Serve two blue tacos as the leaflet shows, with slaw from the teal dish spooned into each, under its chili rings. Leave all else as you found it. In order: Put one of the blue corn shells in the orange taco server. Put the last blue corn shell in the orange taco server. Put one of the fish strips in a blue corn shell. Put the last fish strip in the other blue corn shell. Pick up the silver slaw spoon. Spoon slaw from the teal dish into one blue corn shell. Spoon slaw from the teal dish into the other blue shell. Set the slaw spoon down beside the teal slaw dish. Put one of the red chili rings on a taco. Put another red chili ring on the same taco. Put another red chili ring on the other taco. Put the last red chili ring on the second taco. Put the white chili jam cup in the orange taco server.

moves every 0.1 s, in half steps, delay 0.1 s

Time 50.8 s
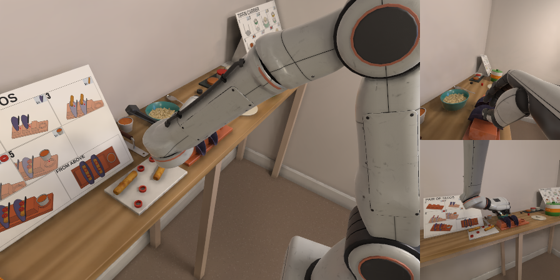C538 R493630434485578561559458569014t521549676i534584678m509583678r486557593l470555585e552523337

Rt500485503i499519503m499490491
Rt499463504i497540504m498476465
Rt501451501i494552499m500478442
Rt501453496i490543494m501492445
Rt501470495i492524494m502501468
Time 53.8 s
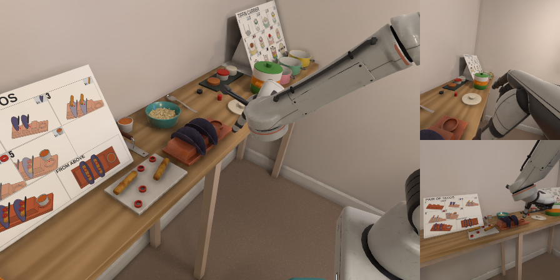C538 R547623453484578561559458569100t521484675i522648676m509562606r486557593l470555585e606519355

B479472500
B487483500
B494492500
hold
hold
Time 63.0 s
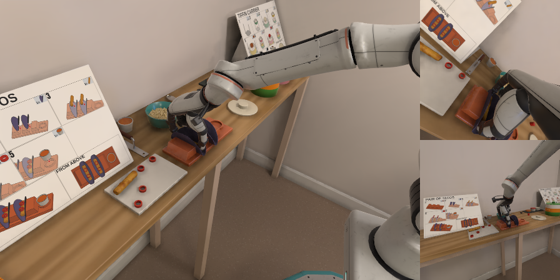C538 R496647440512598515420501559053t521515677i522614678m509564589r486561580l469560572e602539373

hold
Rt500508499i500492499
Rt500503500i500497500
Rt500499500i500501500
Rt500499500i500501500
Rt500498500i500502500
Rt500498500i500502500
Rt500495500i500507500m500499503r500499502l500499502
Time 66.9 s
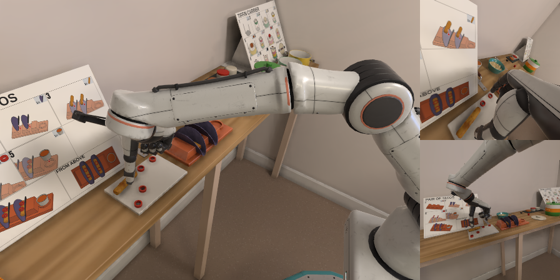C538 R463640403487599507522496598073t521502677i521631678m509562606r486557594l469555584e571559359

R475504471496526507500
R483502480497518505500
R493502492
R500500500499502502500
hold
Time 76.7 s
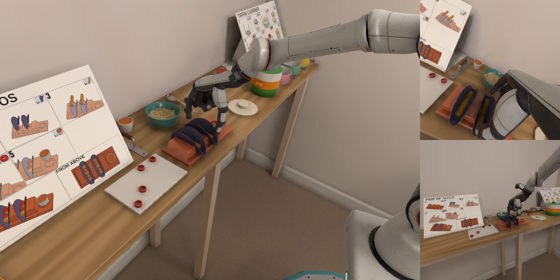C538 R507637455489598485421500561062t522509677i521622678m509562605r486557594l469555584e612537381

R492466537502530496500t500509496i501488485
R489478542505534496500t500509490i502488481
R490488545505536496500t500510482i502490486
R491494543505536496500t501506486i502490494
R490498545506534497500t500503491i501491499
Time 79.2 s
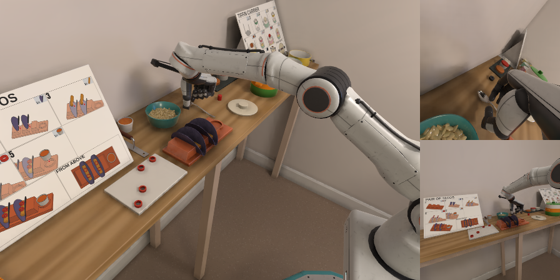C538 R497653503498600508537493593005t524547655i526586657m509562605r486557594l470555585e573579403

R521488491500512500500
R539480482500526500500
R551486477500532500500
R553502476500534500500
R547510479501528498500
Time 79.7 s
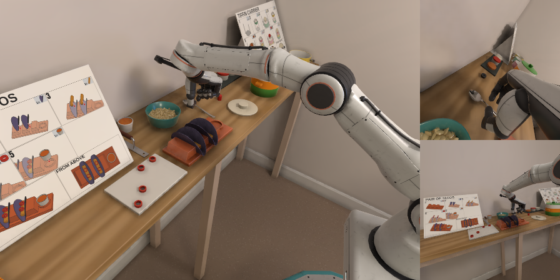C538 R503651500499600509551493586005t524547655i526586657m509562605r486557594l470555585e575576402

R533512484499520497500
R518506491
hold
hold
hold
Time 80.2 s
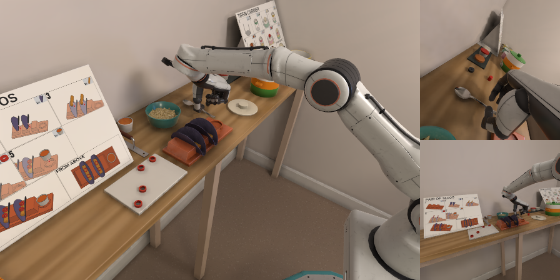C538 R511653497500600509563493577005t524547655i526586657m509562605r486557594l470555585e575574401

hold
hold
R513498493500496500500
R524498488500492500500
R521498491500492500500
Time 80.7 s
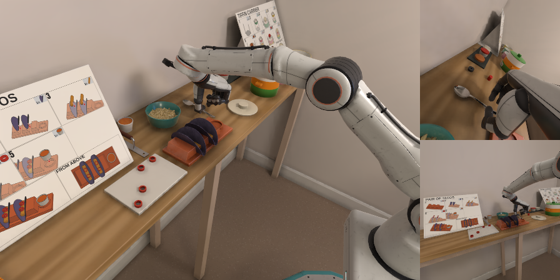C538 R512653496501600509562493578005t524547655i526586657m509562605r486557594l470555585e576572401

hold
hold
hold
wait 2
R501502498
R501506498500502500500
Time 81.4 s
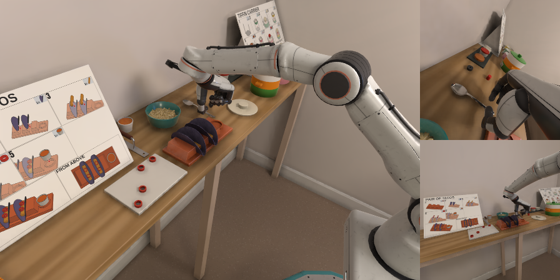C538 R514653496501600509559493580005t524547655i526586657m509562605r486557594l470555585e579568400

R501508498
R501508498
R501508498
R501508498
R500508500
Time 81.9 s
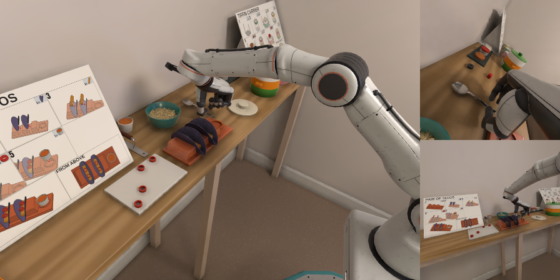C538 R514656496501600509560493579005t524547655i526586657m509562605r486557594l470555585e578569400

R500508500
R503508499
R503506499
R503508499
R501508498
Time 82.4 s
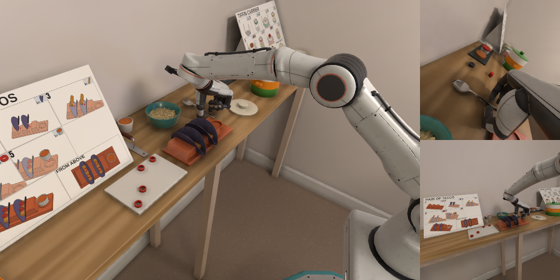C538 R514658496501600509560493580005t524547655i526586657m509562605r486557594l470555585e577570400

R501508498
R503498499
Rt500500501
Rt500500501
R501498498
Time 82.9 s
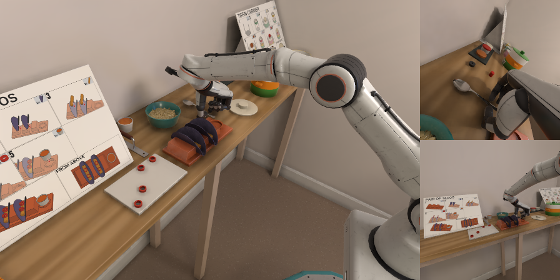C538 R514659496501600509560493580005t524548655i526586657m509562605r486557594l470555585e577571401

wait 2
Rt500503500i500497500
Rt500505500i500495500
Ri500495500
Rt500504500i500494500
Rt500503500i501494500
Rt500503500i501494500
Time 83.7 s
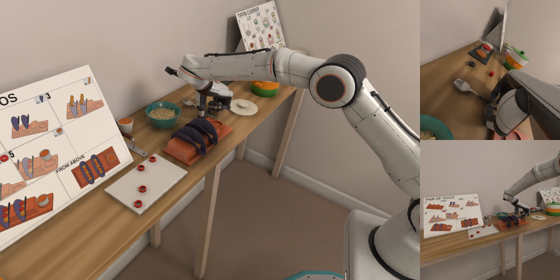C538 R514659496501600509560493580000t524553655i526579657m509561605r486557594l470555585e577571401

Rt500499500i500499499
R501500498t500501499i500497498m500500499r500500499l501500499
R501502498t501503498i501497497m500500496r500500496l501501496
Rm500500495
Ri501496498m500500495r500500496l501500496
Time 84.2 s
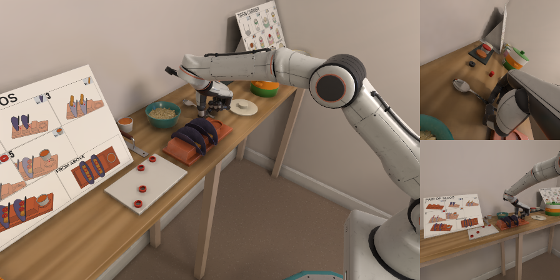C538 R514659496501600509560493580000t524554654i526577656m509562602r486557592l470556582e577571401

Rm500500496r500500496l500500497
Ri500497499m500500496r500501496l500501497
Rm500501497
hold
Rt500503499r500501498l500500499
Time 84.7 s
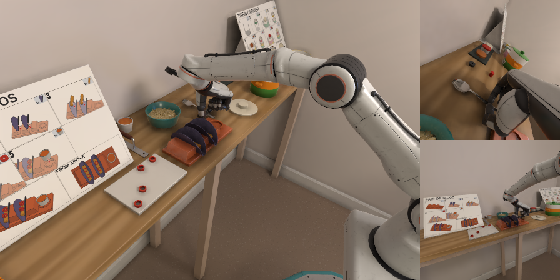C538 R514659496501600509560493580000t525554654i526577656m509562596r486558586l470557578e577571401

hold
R501496498
R501482498
R503464499t501504498m500500499l501501499
R503452499
R503452499m500500499r499501499
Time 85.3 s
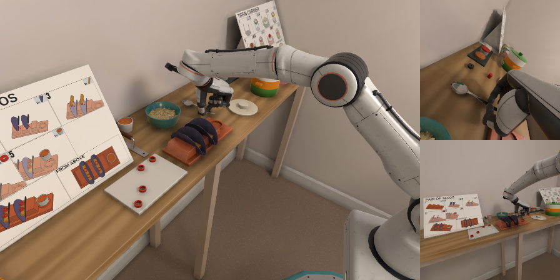C538 R514655496501600509560493580000t525554654i526576656m509563595r486559585l469558577e578570400

R501468498i500497499m500500499l500500499
Rt500504498m500501497r499501497l500500498
Ri501496498m500501496r500501497l500501497
Rm500501496r500501497
hold
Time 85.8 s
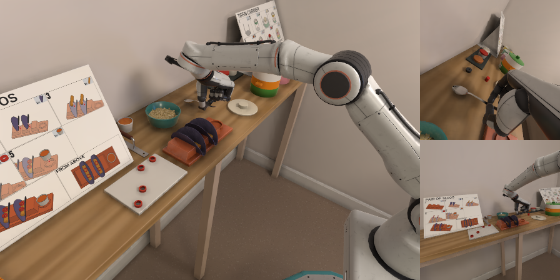C538 R514650496501600509560493580000t525555654i526577657m510564591r486560582l469559574e579568399

Rr500501498l500500499
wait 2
R496480498500490496500m500500499
R489462499501480489500l501500500
R484452496503474486500t500503499m500500501r500500501
R482456495502470483500i500497499l501500501
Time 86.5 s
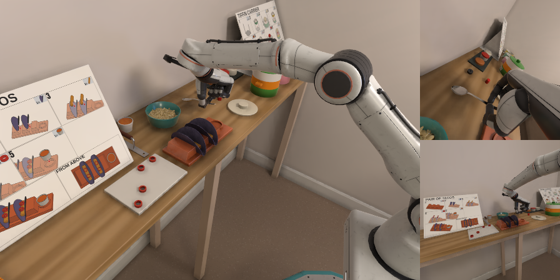C538 R513646496504600509554490584000t525555654i526577657m510564589r486561580l468559573e579567399

R482458495502470483500
R482460495502470483500m500500501
R482462495502470483500r500500501l501500501
R482464495502468483500
R485466494501468485500
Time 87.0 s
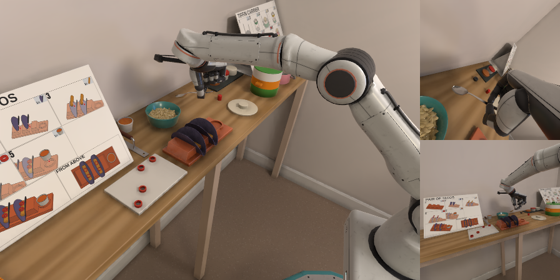C538 R508635495518597513526482595000t525555654i526577657m510564591r486561581l469559574e578565396

R485468494501470485500i501497498m500499501
R485472494501470485500
R483474493502470483500
R483474493502468483500
R483476493501468485500
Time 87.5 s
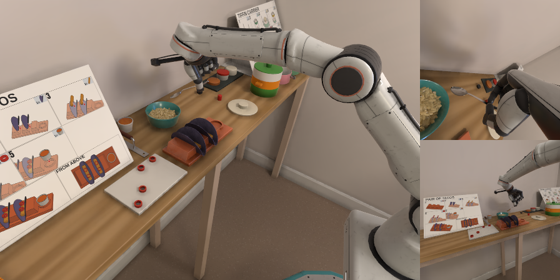C538 R504627494529593521494480598000t525555654i527577657m510563592r486561582l469559574e579562393

R485478494501470485500
R485480494501470485500
R485482494501470485500
R485484494501470485500
R486486493501470485500
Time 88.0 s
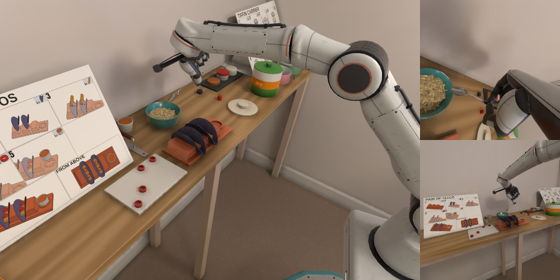C538 R499621494537588531462483591000t525555654i527577657m510563592r486561582l469559574e581559390

R486488493501468485500
R487492495501468485500
R487496495501470485500
R491498495500478487500
R496498495499484493500
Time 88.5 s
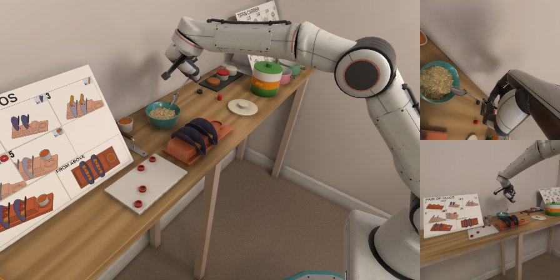C538 R495619493540581544435491576000t525555654i527577657m510563592r486561582l469559574e583557389

hold
R502498501500498500500
hold
R501498498
hold
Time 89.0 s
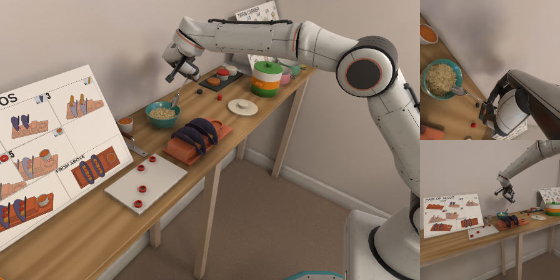C538 R494619493540579546430494571000t525555654i527577657m510563592r486561582l469559574e583556389

hold
hold
R499518497502502501500t501503499i500496498l501499501
R497540496503504499500t501505498i501495497m500501499l501500500
R494550495502504496500i501494497r499500498l500500499
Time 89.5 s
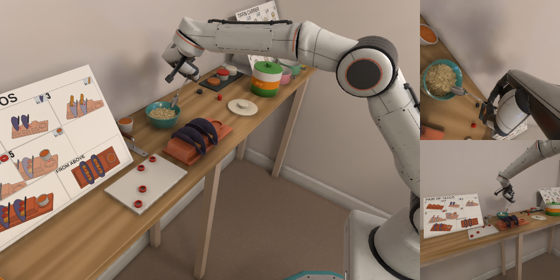C538 R494620493540579546430493571000t525555654i526577657m510563592r486561582l469559574e583556389

R495546493501504498500t501503499i501496498r499500499
R493540492497504505500m500499502r500499501l500500501
R493534492491502513500m500499503r500499502l501499502
R497532494484500518500
R499532497482500522500m499500502r500500502l501499502
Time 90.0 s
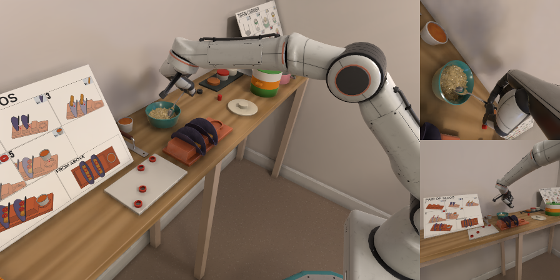C538 R492633491539581543433493574000t525555654i527576657m510563593r486560582l469558575e580560390

R504534502483500520500
R509534505484500517500
R508524502484500518500
R506512501481500524500
R504504500480500526500
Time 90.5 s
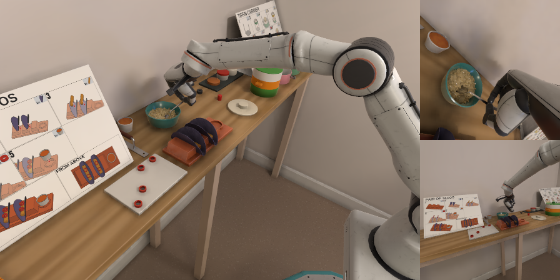C538 R491642490524592529434493575000t525555654i527577657m509563594r486560584l469557577e584558393

R504502502480500526500
R502500501479500527500
R504502502477500526500t501504498i501495497l501500499
R507502504479500527500m500500499r500500499l500501499
R509504505479500527500
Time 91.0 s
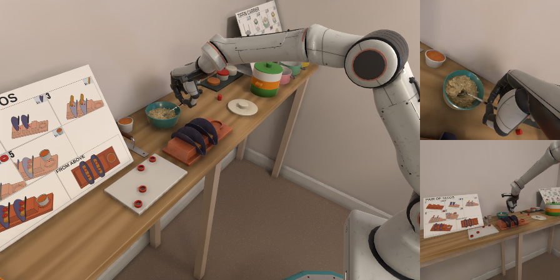C538 R490645490502599511436493576000t525555654i527576657m509563594r486560584l469557577e590554396

R509504505477500526500m500501498r500501498l500501499
R511504506477500526500
R511502506477500526500
R511500508477500526500
R513494509477500526500t500503499m500499502r500499501l501499501
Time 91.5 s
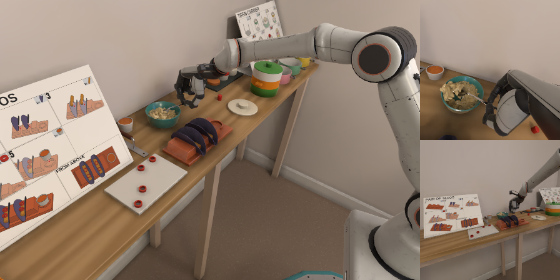C538 R491646490478597491438493578000t525555654i527576657m509563592r486560582l469558575e596554401

R515490510480500526500
R510490507486500518500
R505494503
hold
hold
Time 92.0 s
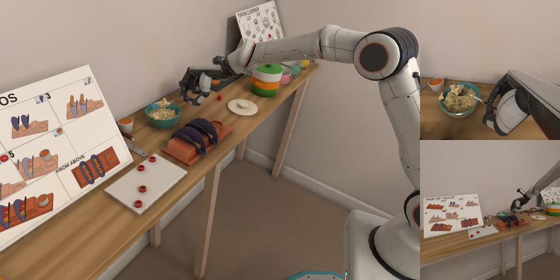C538 R493645492462590478439493579000t525555654i527576657m509562594r486559584l469557576e600555405

hold
hold
hold
hold
hold
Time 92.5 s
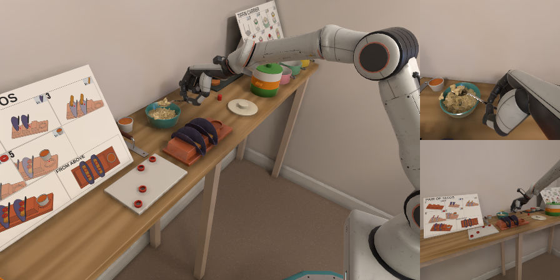C538 R493644492462590478439493579000t525555654i527576657m509562594r486559584l469557576e600555405

R507462490502504501500
R514428482504510502500
R516406479504512500500
R516412479504512497500
R517412477504512497500
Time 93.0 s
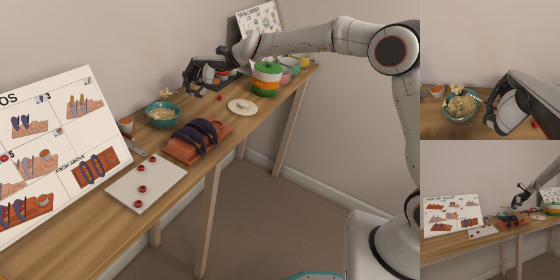C538 R495632489460590482444491582000t525555654i527576657m509562594r486559584l469557576e604548399

R518412474505512498500
R524416467505516498500
R527422462506520497500
R530428459508524497500
R532438456508526497500
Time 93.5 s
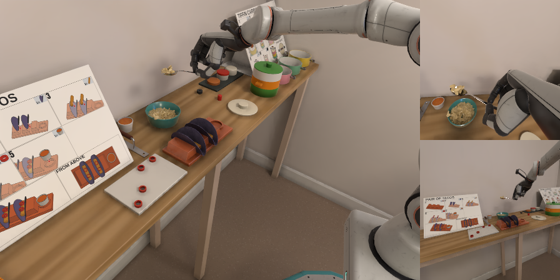C538 R501608482458591495459486590000t525555654i527576657m509562594r486559584l469557576e615536380

R532450456508526497500
R533460454509526496500
R533468454509526496500
R533478454509526496500
R536486453509528496500
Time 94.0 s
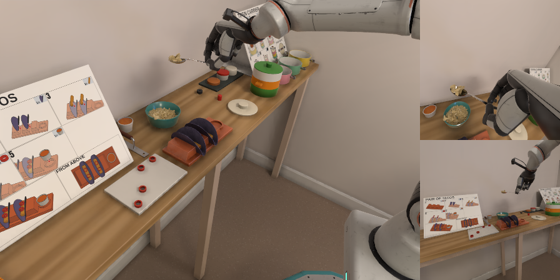C538 R509597472460591511481479596000t525555655i527576657m509562594r486559584l469557576e623531368

R538498450509532496500
R540510444511534497500
R540528444511536497500
R541544447511536497500
R537558451509532496500
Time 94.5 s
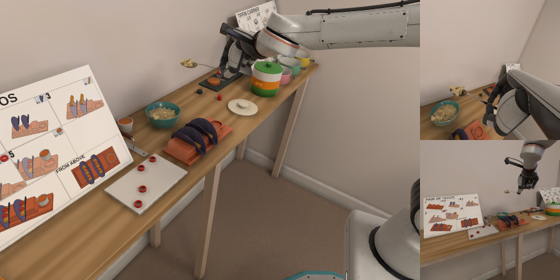C538 R520598459467589531510470595000t525555655i527576657m509562594r486559584l469557576e631530359

R531570458508528497500
R528580465506524497500
R521586473505520496500
R518586478504516497500
R517590480504514497500
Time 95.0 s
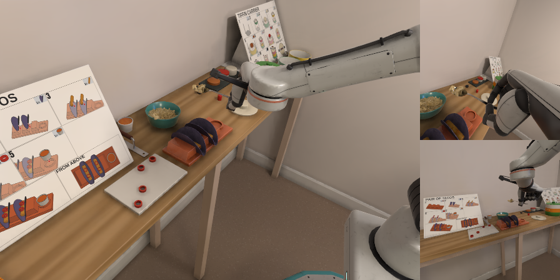C538 R528619448478586546533462586000t525555655i527576657m509562594r486559584l469557576e622531361

R514578482503512499500
R511562488501508498500
R508540493501506498500
R505516496500502500500
hold
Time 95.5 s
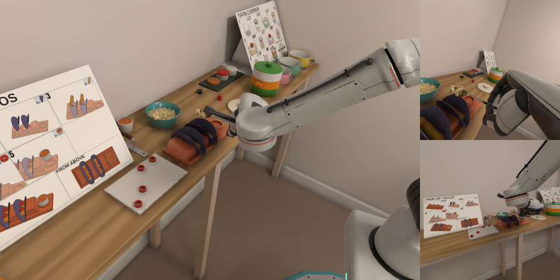C538 R531635445483585550540459582000t525555655i527576657m509562594r486559584l469557576e613533363

hold
hold
hold
hold
R502498501
hold
